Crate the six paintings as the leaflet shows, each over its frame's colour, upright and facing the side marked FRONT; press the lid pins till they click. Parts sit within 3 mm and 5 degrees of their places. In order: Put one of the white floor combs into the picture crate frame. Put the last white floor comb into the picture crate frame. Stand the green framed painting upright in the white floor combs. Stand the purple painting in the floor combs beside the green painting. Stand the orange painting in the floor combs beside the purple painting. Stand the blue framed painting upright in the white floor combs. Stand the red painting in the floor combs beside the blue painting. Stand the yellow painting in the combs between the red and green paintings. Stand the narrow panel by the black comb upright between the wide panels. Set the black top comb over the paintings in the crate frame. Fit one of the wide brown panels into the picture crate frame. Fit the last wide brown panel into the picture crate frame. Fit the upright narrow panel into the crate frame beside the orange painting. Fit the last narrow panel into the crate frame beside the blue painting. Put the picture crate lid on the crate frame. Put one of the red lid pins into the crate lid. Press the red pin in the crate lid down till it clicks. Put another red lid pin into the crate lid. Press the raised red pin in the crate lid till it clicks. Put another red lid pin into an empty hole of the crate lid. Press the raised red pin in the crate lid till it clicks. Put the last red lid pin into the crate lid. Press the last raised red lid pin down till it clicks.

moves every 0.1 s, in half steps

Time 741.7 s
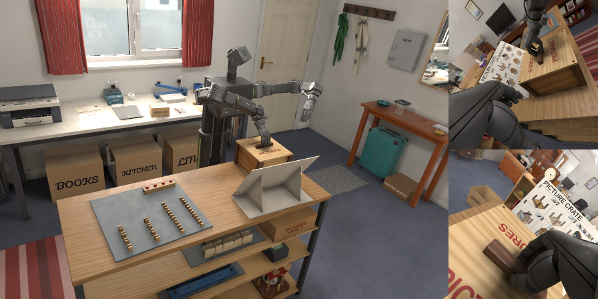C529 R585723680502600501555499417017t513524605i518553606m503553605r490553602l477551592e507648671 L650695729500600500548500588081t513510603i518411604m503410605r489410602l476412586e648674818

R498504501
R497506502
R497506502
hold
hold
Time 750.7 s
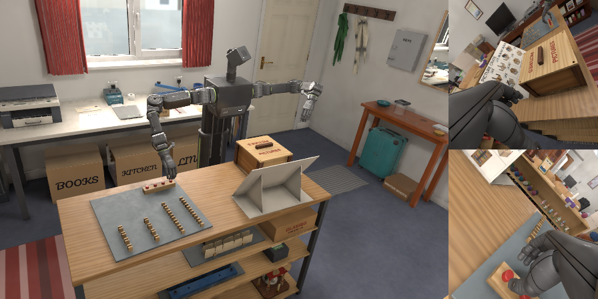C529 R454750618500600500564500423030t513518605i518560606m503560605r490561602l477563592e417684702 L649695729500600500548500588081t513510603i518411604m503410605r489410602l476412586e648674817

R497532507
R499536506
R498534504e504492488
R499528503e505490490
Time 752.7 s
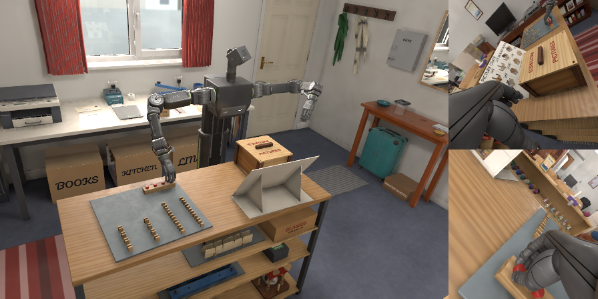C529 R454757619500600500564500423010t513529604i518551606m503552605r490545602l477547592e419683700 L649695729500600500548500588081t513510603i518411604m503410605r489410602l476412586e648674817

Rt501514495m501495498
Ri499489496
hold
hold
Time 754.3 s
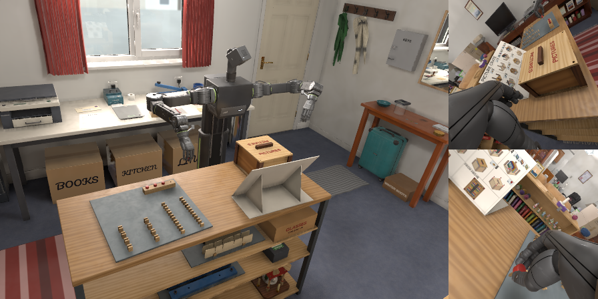C529 R480723626500600499555500416010t512529604i518550606m503552605r490544602l477547592e417681702 L649695729500600500548500588081t513510603i518411604m503410605r489410602l476412586e648674817

R631454543499512498500
R634458544499512498500
R637464545501510497500
R637468545501508497500
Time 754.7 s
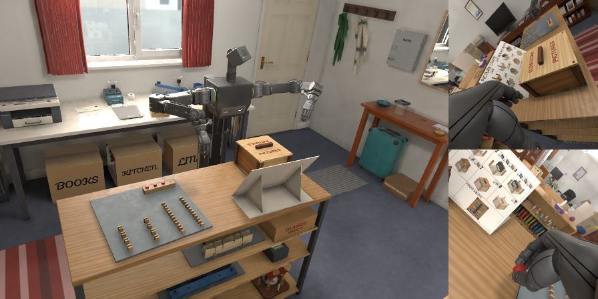C529 R501716633500600499549499413010t512529604i518550606m503552605r490544602l477547592e424677692 L649695729500600500548500588081t513510603i518411604m503410605r489410602l476412586e648674817

R637472545499506498500e581464416
R638476546500504500500e593460415
R639480545500504500500e604454418
R639484545499502498500e616454425
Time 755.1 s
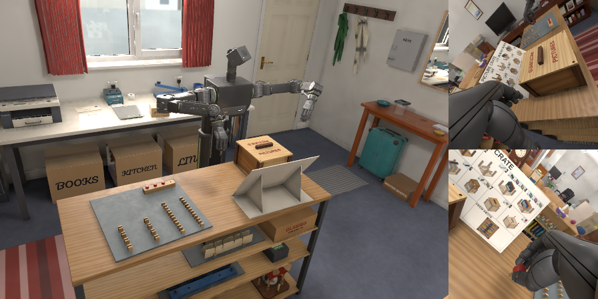C529 R523712639500600499546499411010t512529604i518550606m503552605r490544602l477547592e438672678 L649695729500600500548500588081t513510603i518411604m503410605r489410602l476412586e648674817

R639488545e622442435
R638490546499498498500e631426448
R638492546499496498500t502514495m500494497e638414463
R637494545e640424473
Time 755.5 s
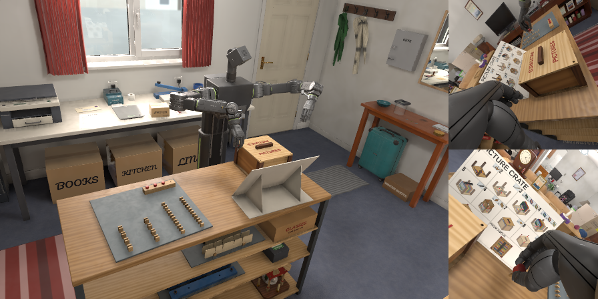C529 R546710646501600499547499412010t512529604i518550606m503552605r490544602l477547592e458662668 L649695729500600500548500588081t513510603i518411604m503410605r489410602l476412586e648674818

R637498545499494498500e643446481
R638498544499492498500e642466486
R639500545499490498500e642480494
R638500546499488498500e638486503
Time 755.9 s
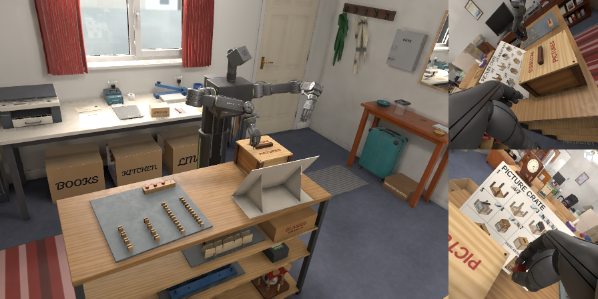C529 R568709652500600498550498413009t513529604i517550606m503552605r490544602l477547592e481654665 L650695729500600500548500588081t513510603i518411604m503410605r489410602l476412586e648674818

R638502546499486498500
R638500546499484498500
R638500546499482498500
R638500546501480497500e624508533
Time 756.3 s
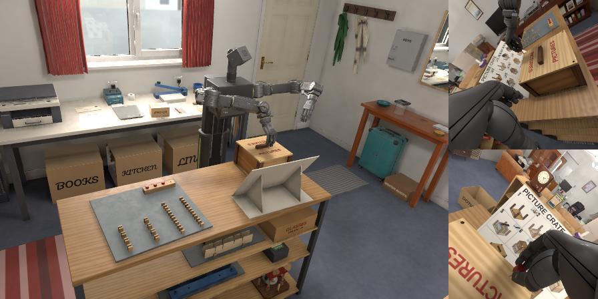C529 R591709659500600498557498418009t513528604i517550606m503552605r490544602l477547592e503654667 L650695729500600500548500588081t513510603i518411604m503410605r489410602l476412586e648674818

R638502544501480497500
R635502543501478497500
R623506539498480497500
R606514534498480497500
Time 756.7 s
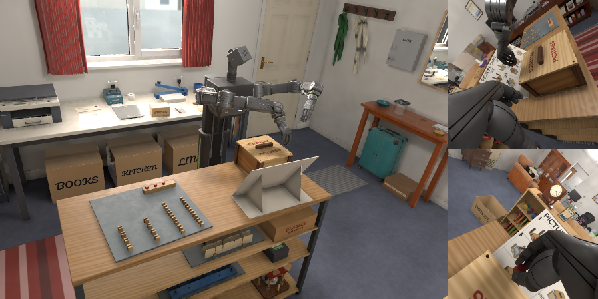C529 R613709666501600498565498424009t513528604i517550606m503552605r490544602l477547592e522657674 L650695729500600500548500588081t513510603i518411604m503410605r489410602l476412586e648674818

R576526525
R546536515501490497500
R520540506
R507538503
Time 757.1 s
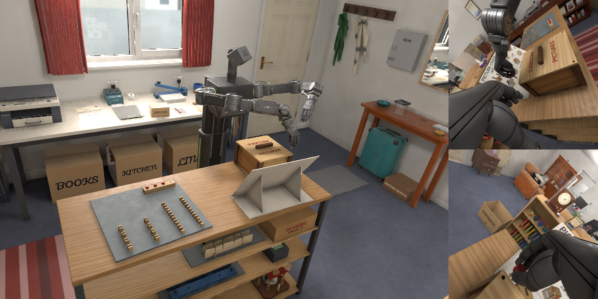C529 R624714669501600498570498429009t513528604i517550606m503552605r490544602l477547592e530662678 L650695729500600500548500588081t513510603i518411604m503410605r489410602l476412586e648674818

R500526500
hold
hold
hold
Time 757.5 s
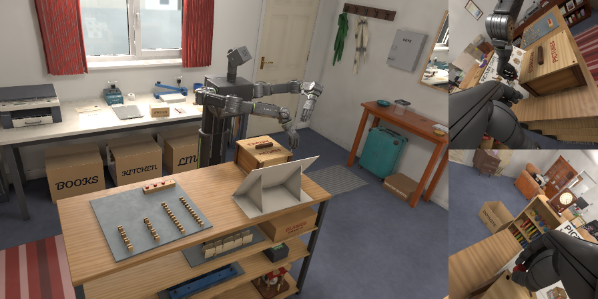C529 R624717669502600498570497429009t513528604i517550606m503552605r490544602l477547592e531664678 L650695729500600500548500588081t513510603i518411604m503410605r489410602l476412586e648674818

hold
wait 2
R494500499
R493500500
R493500500
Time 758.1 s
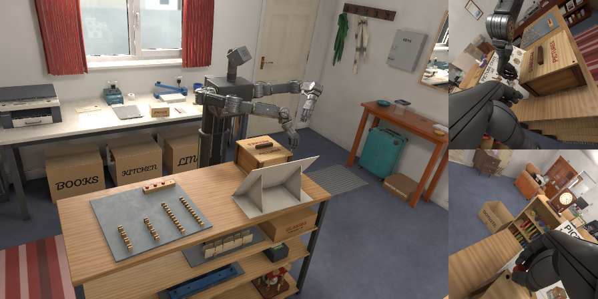C529 R624717669502600498570497429009t513528604i517550606m503552605r490544602l477547592e531664678 L650695729500600500548500588081t513510603i518411604m503410605r489410602l476412586e648674818

hold
hold
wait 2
R497504499
R497506499
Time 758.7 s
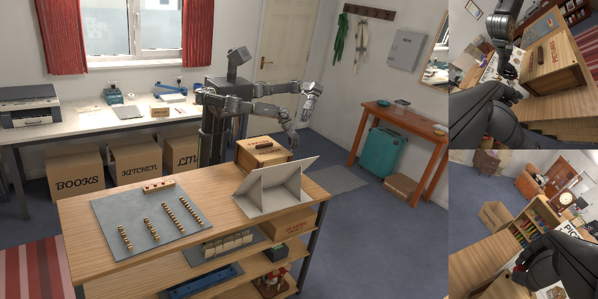C529 R623717669502600498570497429009t513528604i517550606m503552605r490544602l477547592e530664678 L650695729500600500548500588081t513510603i518411604m503410605r489410602l476412586e648674818

R497510499
R497510499
R497512499
R497512499
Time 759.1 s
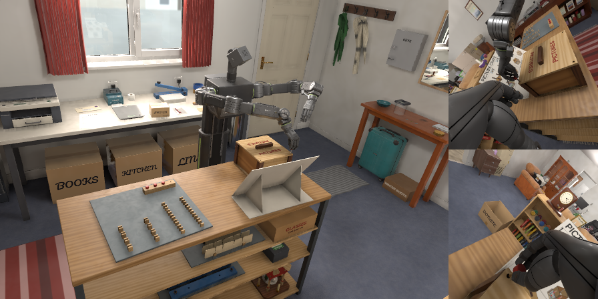C529 R624719669502600498570497429009t513528604i517550606m503552605r490544602l477547592e531665678 L650695729500600500548500588081t513510603i518411604m503410605r489410602l476412586e648674818

R497514499
R496514501
R497514502
R498514504
